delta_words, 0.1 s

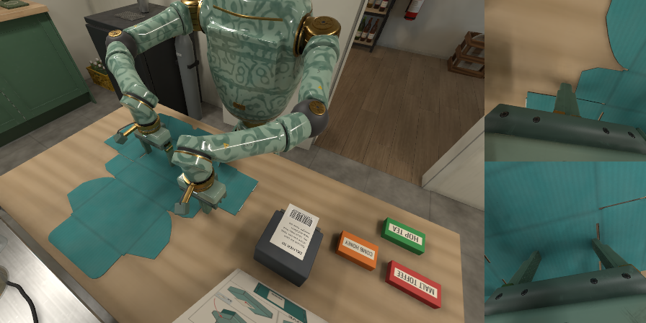R -260 535 500, 0 100 0, -86 0 51, 99. L -85 531 304, 2 100 -1, -85 3 52, 0. Base. Camera 550, 2 74 67, 100 -2 0

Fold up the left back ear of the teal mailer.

R down 12 away 1 tipaway 1 tipleft 2 open 1 L down 10 near 1 tipaway 0 B500500500
